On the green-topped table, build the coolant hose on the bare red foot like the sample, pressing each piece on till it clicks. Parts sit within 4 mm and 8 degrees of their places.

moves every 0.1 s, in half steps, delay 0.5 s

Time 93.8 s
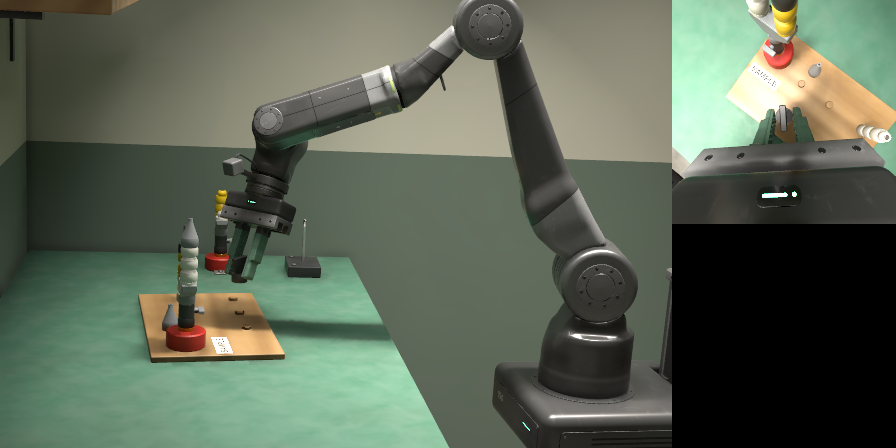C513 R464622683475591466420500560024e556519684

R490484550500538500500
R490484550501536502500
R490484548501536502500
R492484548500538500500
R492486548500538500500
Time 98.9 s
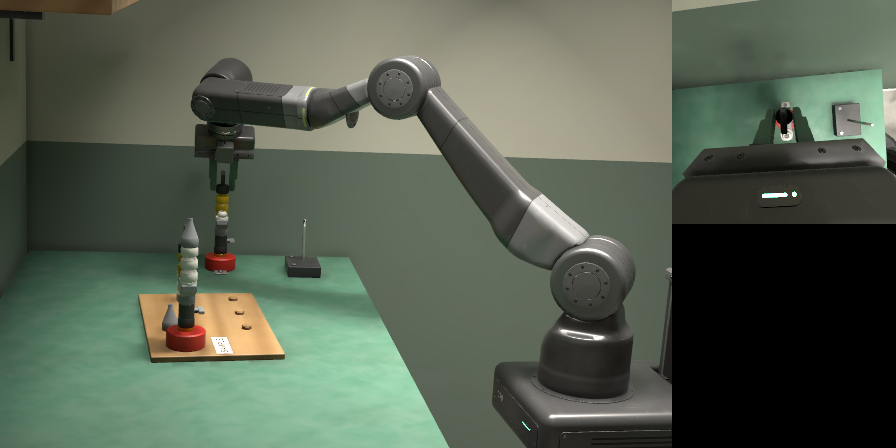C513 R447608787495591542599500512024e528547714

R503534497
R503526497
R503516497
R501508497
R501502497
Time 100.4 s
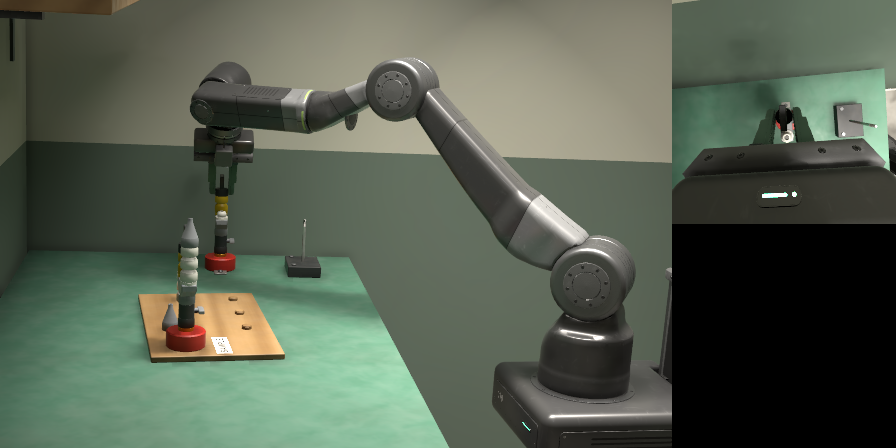C513 R447609787495591542599500512024e528548714

R504486499
R504466499
R502444493
R500426481500496500500
R497436456500488500500
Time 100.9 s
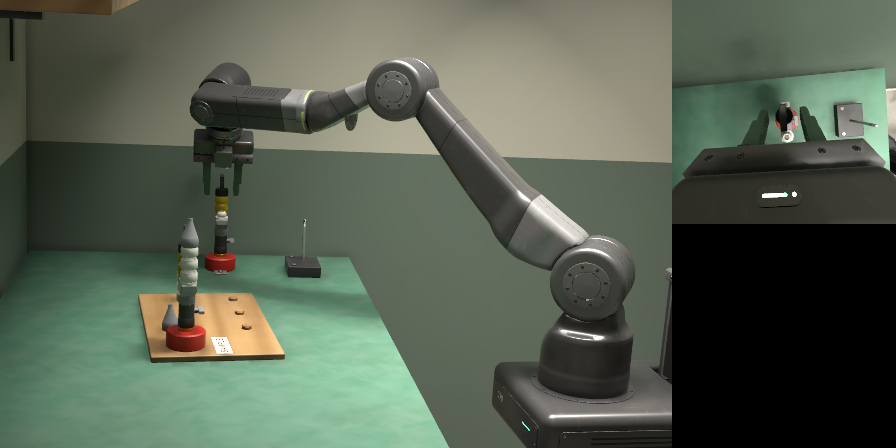C513 R447610787495591542599500512044e528548714

R495468427500474500500
R495498415500466500500
R494510419500464500500
R493516428500464500500
R495518432500462500500
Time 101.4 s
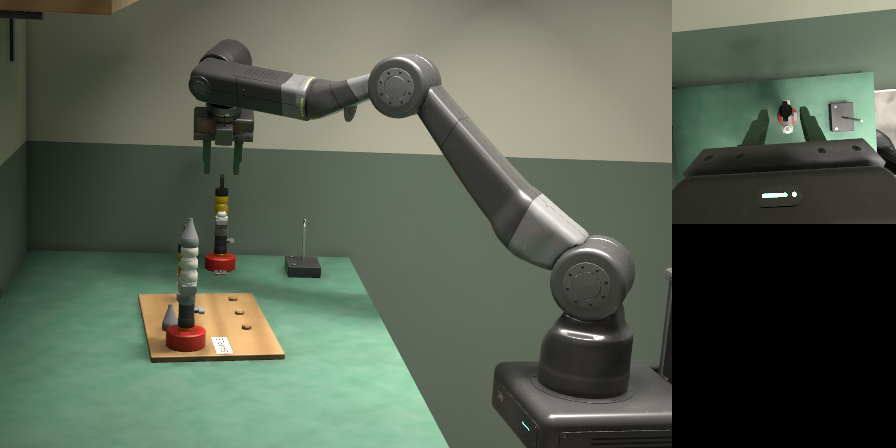C513 R446596783493591541599500516044e529545711

R495518434500462500500
R495516438499464503500
R495518440499464503500
R497518439500464500500
R495518438500462500500
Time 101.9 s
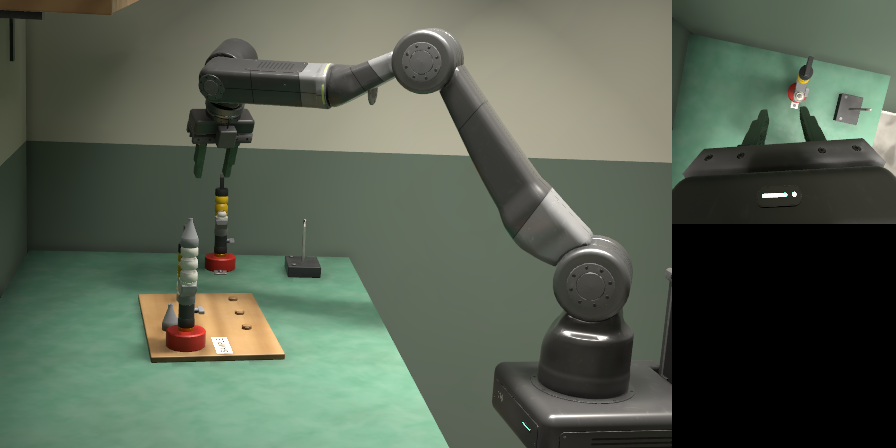C513 R443599762480591537588499548044e538533701

R495520438500462500500
R497520439500464500500
R496522436501464502500
R495526434499462503500
R496528429498462501500
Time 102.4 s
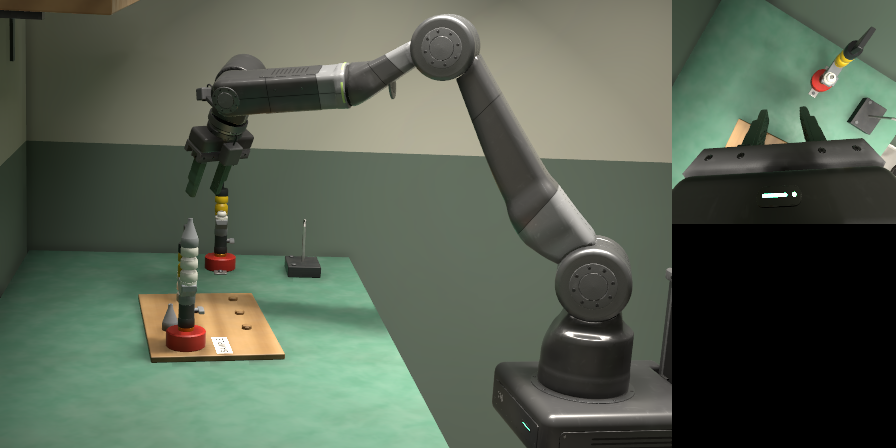C513 R441604746468591528566500575044e543528695

R497534427500466500500
R496542425500468500500
R497544439500476500500
R500538464500488500500
R503530484
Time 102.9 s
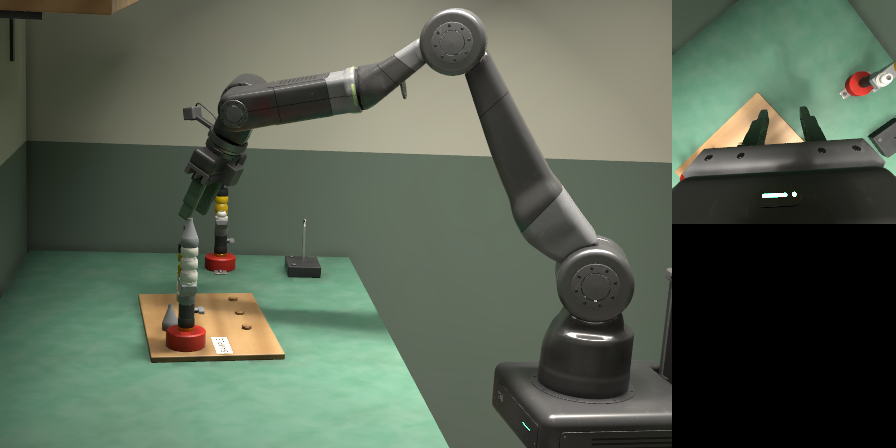C513 R439611728460590515536500593044e545526691

R502520495
R502514499
R502508499
hold
R502500499
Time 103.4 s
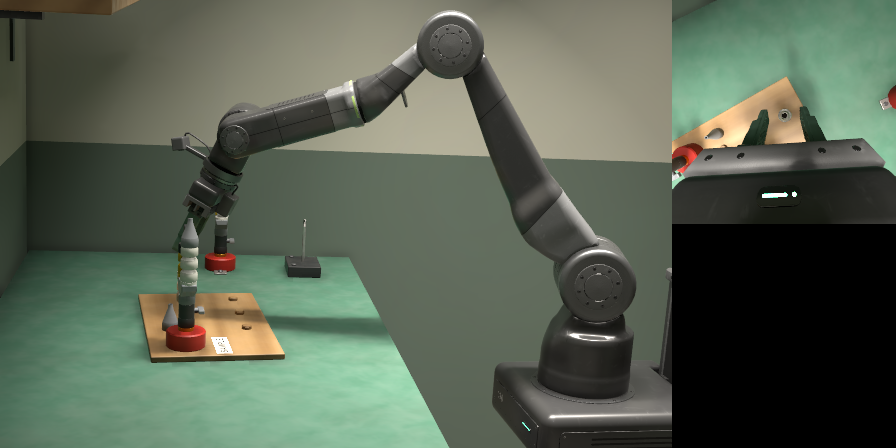C513 R438621715458590508519500598044e543527687

hold
hold
hold
R501522502
R501548504501500502500
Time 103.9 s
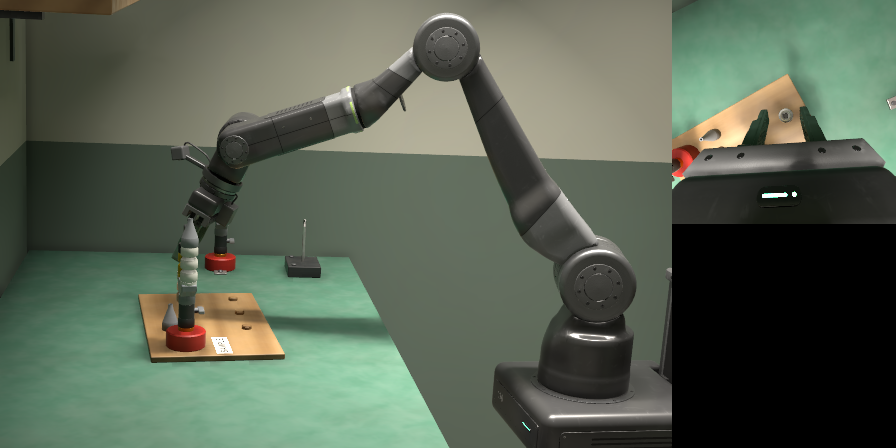C513 R438624715458590508519500598044e542528687

R501560502
R502554499
R502540499
R502526499
R502514499
R504510499
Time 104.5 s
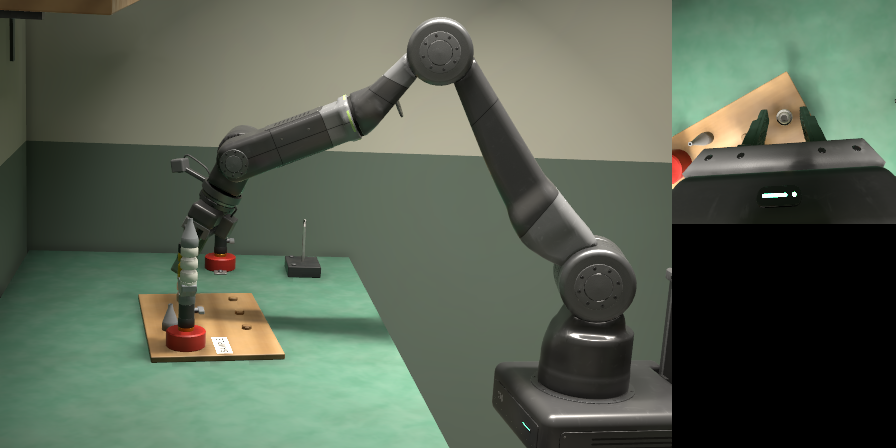C513 R438633716457590508519500598044e538531688

hold
hold
hold
R502498499500500500460
R502498499500500500460
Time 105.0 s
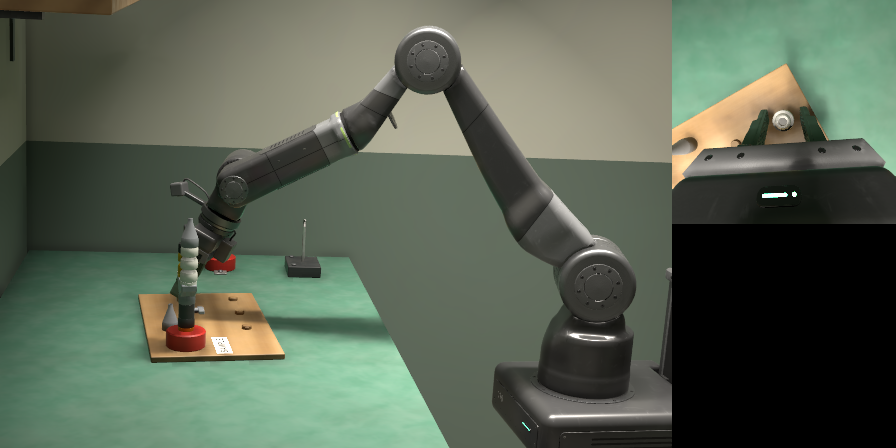C513 R437640716457590508519500598044e535534688

R502498499500500500460
hold
R502498499500500500475
hold
R502486499
R502466499
R505444513501502502500
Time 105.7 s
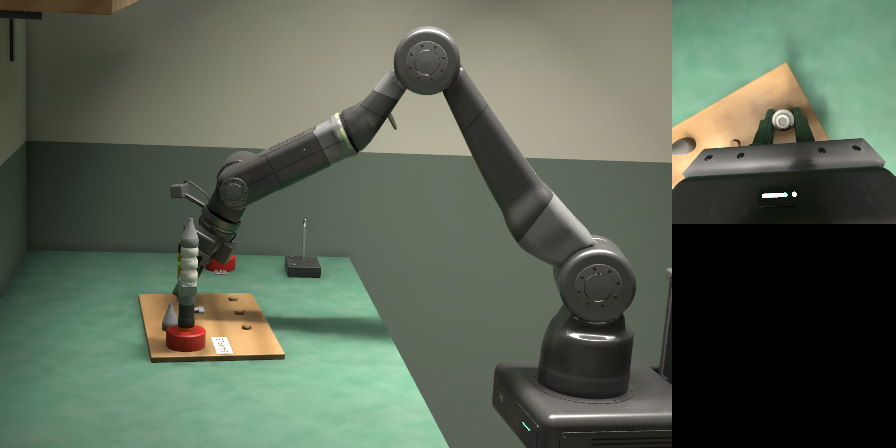C513 R438641716457590508519500598025e535534688

R507428536501510502500
R509422561500518500500
R510428579500526500500
R512438593500532500500
R514444597500536500500
R516448596500538500500
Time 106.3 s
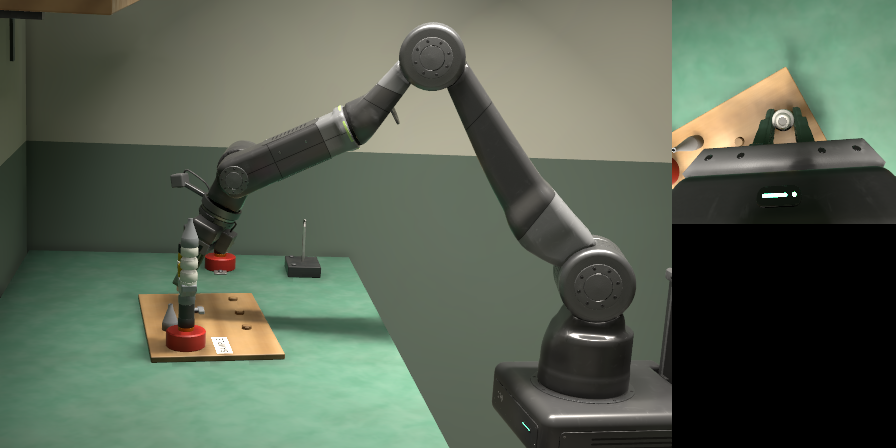C513 R438632718457590509521500598024e539530689

R515452595500538500500
R516454596502538499500
R515456601502536499500
R515462601500532500500
R516470598501528502500
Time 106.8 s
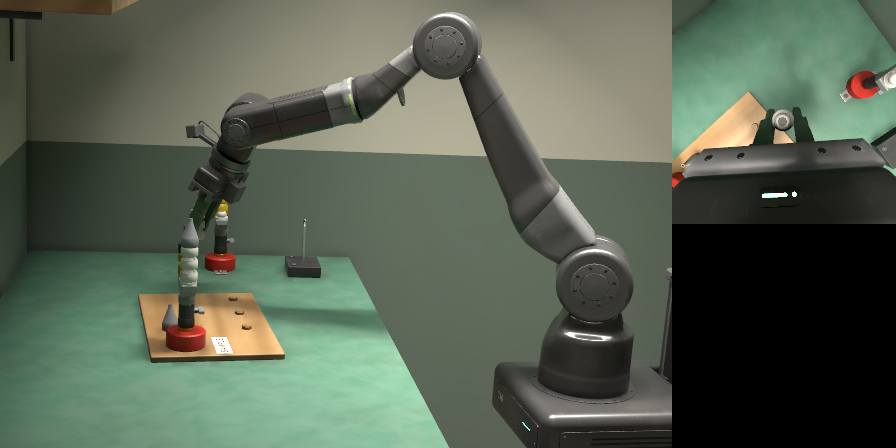C513 R441615741461590520547501588024e543528696

R513486578503518501500
R509508548502508499500
R504518522
R503518508
R504512499
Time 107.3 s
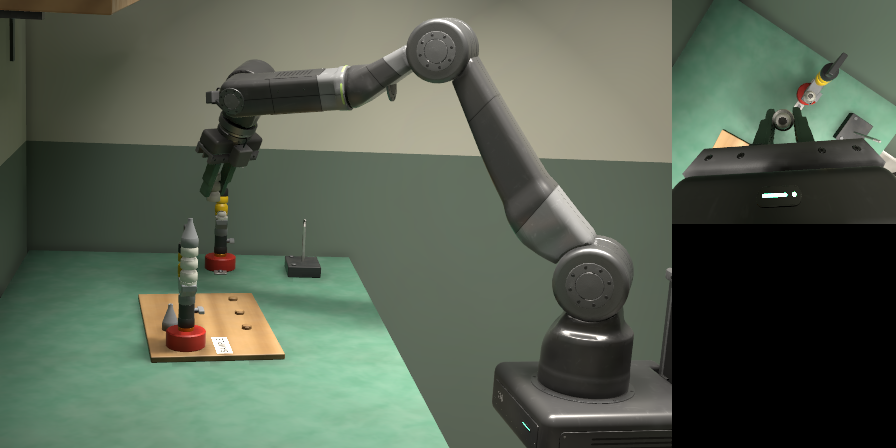C513 R445604768470590531573501568024e541532706

R503506497
R501502497
hold
hold
hold
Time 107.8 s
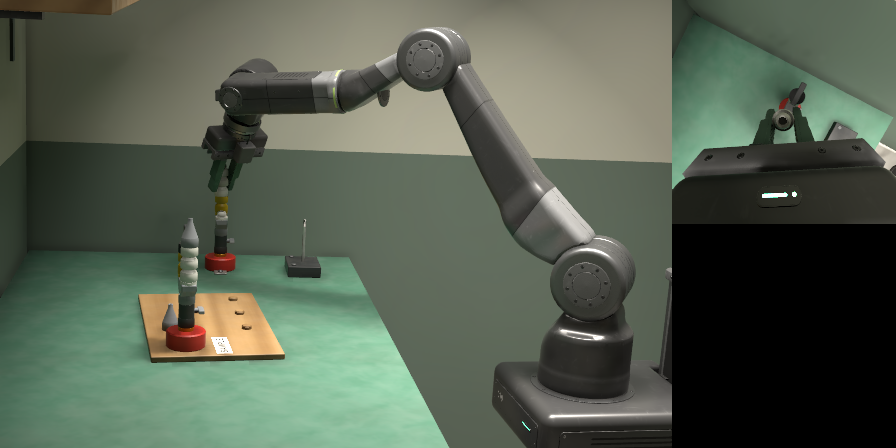C513 R447607778472590534577500564024e539535710

R507508495
R508520493498500501500
R506524494
R505520496
R503516497
R502516499
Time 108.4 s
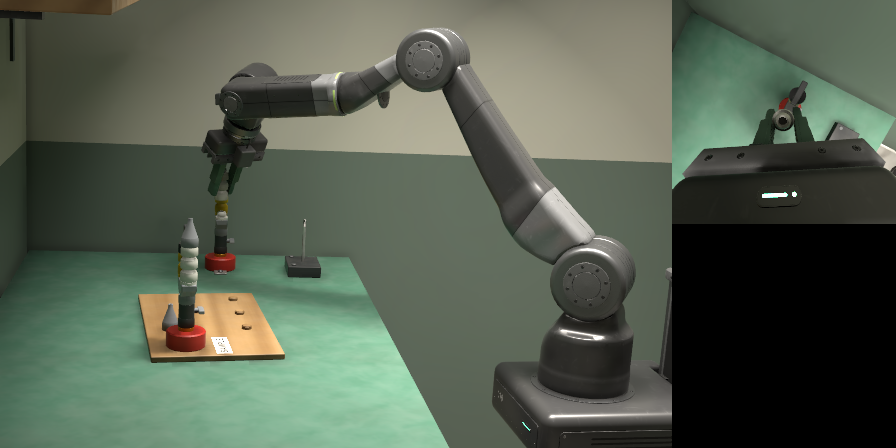C513 R447608778472590534577500564024e539535709

R502516499
R504518499
R503518497
R503524497
R501532497
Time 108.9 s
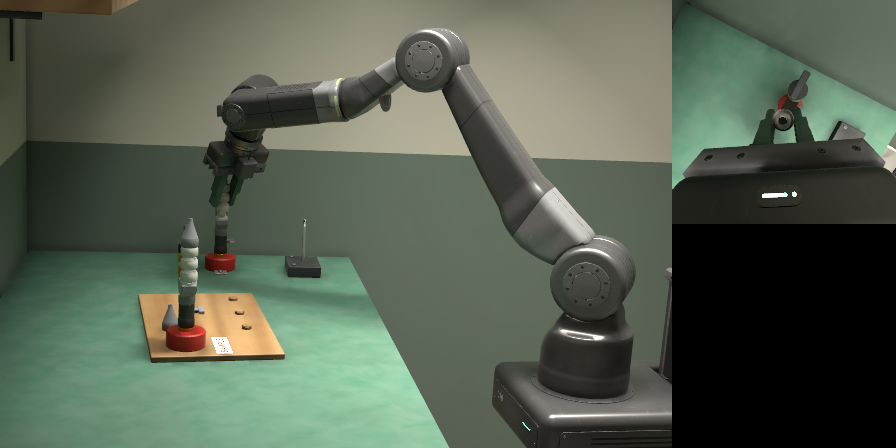C513 R447614777472590533577501564024e538535710

R501538497
R502540499
R501536497
R500528500
R500518500
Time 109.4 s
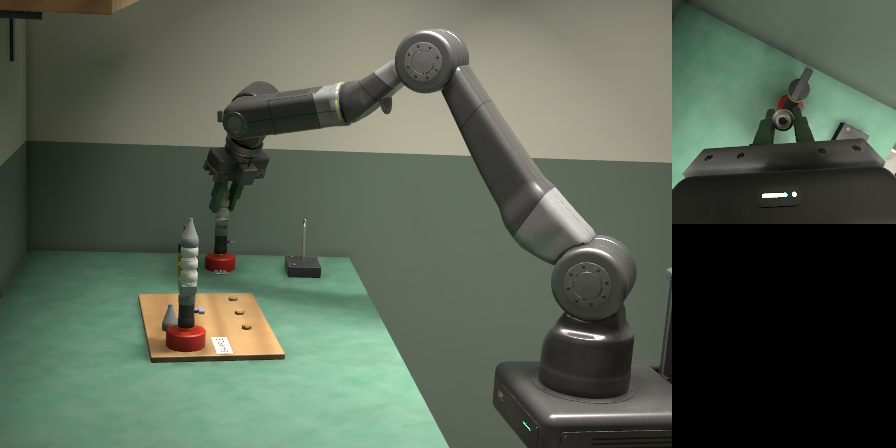C513 R447616777471589534577501564024e538536710

R500510500
R501504502
R502502499
R502502499
hold
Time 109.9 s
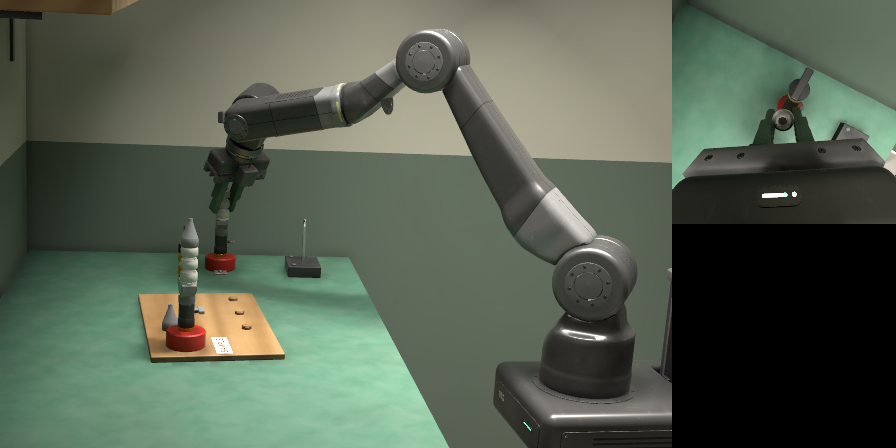C513 R448616777471589535577500564024e538536710

hold
R502498499500500500500
hold
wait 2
R503498497501500502520
hold
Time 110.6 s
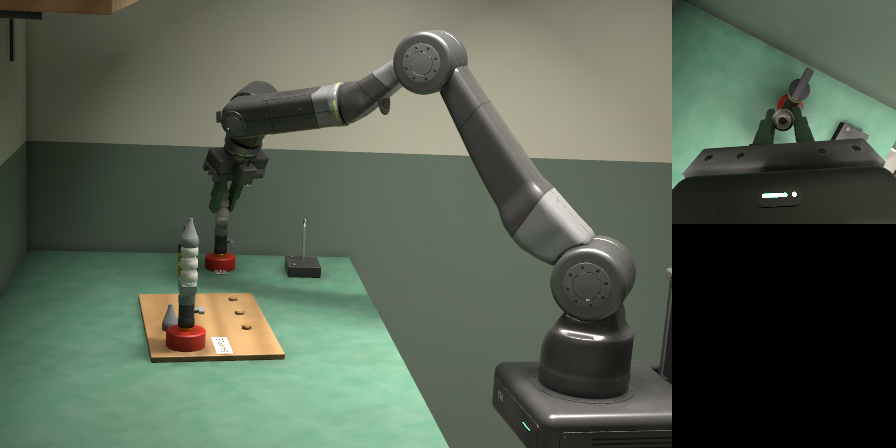C513 R447616778472590533577500564024e538536710

R503498497500500500500
R502498499
R502490499
R502474499
R502452499
R501426497
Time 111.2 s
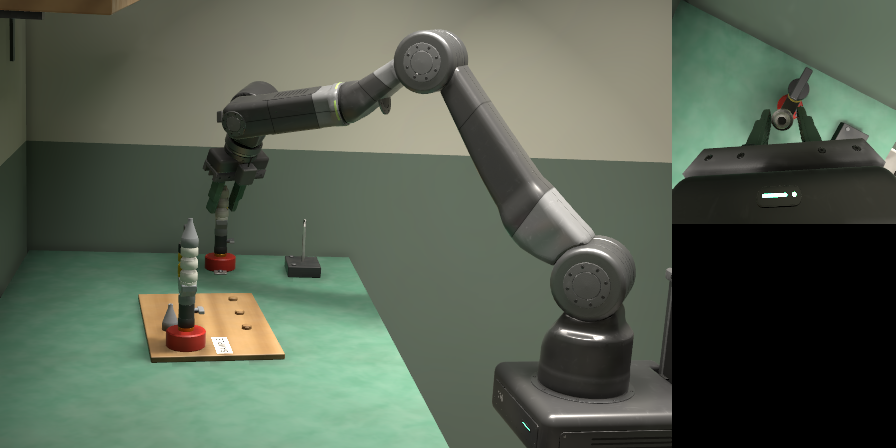C513 R447616777472590533577500564044e538536710

R502418482500496500500
R497436446500484500500
R494464417500474500500
R493488411500468500500
R495502417500464500500
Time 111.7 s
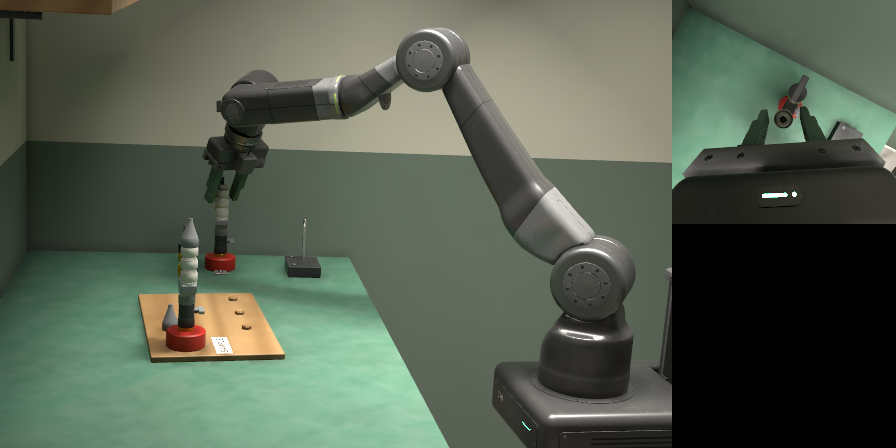C513 R447607778472590533577500564044e540534709

R496510425500462500500
R496510429500462500500
R495510434500464500500
R496510436500464500500
R498512437498464501500
